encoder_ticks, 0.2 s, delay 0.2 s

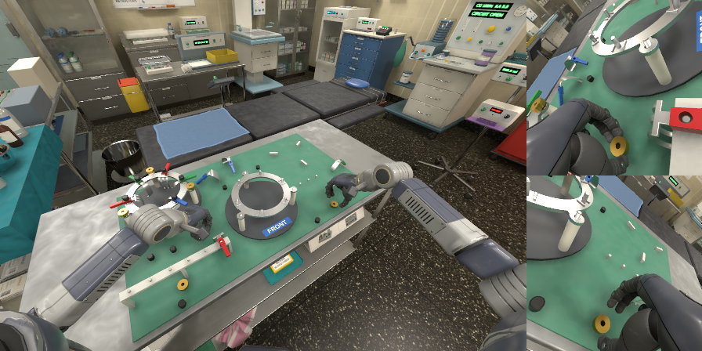R joints 51 65 -79 75 71 -57 -13, 600 -235 46, 0 0 -100, 85 53 0, 40, tips 15 19 125, 24 74 125, 6 74 125, -10 40 66, -22 39 60. L joints 77 49 -96 113 36 -66 22, 454 222 24, 0 0 -100, -98 22 0, 23, tips 15 -27 124, 24 -66 125, 6 -65 125, -10 -40 66, -21 -39 59. Torso joints 588. Base. Camera 116 5 605, 73 4 -68, 6 -100 0
2625,2792,1144,2898,2861,1403,1895,40,15,19,125,24,74,125,6,74,125,-10,40,66,-22,39,60,2930,2601,961,3334,2456,1292,2304,23,15,-27,124,24,-66,125,6,-65,125,-10,-40,66,-21,-39,59,588,0,0,2048

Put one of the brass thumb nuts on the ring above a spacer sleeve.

2625,2792,1144,2898,2862,1403,1895,40,15,19,125,24,73,125,6,74,125,-10,40,66,-21,39,59,2905,2620,999,3348,2480,1259,2313,5,16,-40,120,23,-59,123,6,-59,123,-10,-40,61,-21,-39,56,588,0,0,2048
